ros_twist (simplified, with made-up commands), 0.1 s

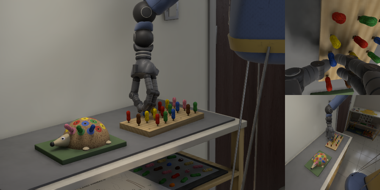R 554 -493 874, -7 38 -92, -87 43 24, 8, tips 0 -14 177, 15 13 178, -15 20 178. Base. Camera 55 1146 1357, 28 -93 -25, -96 -28 -3

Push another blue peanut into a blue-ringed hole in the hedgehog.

twist: {linear: {x: 0.000, y: 0.000, z: 0.000}, angular: {x: 0.00, y: 0.00, z: 0.00}}
gripper: {position: 0.000}
thumb: {thumb_x: 0.000, thumb_y: 0.000, thumb_z: 0.000}
index: {index_x: 0.000, index_y: 0.000, index_z: 0.000}
middle: {middle_x: 0.000, middle_y: 0.000, middle_z: 0.000}
cmd_vel: {linear: {x: 0.000, y: 0.000}, angular: {z: 0.00}}
